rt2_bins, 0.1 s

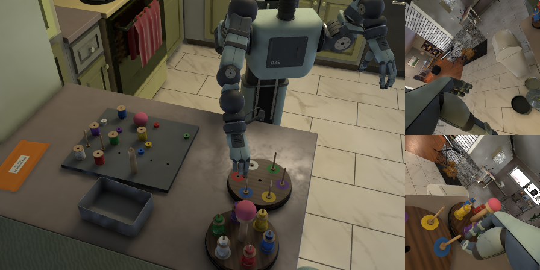R 639 -246 111, 11 8 -99, 99 -2 11, 0, tips 14 31 103, 14 49 106, 6 37 60, -8 34 54. L 446 169 280, 0 0 -100, -96 -29 0, 81, tips 13 10 103, 18 -89 104, 3 -89 105, -11 -90 102. Base. Camera 1383 -436 910, -75 7 -66, 9 100 0

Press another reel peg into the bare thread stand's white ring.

0 119 111 130 128 130 123 228 128 128 128 128 128 128 128 128 128 128 128 128 128 128 128 128 128 128 0 128 128 128 128 128 128 128 128 128 128 128 128 128 128 128
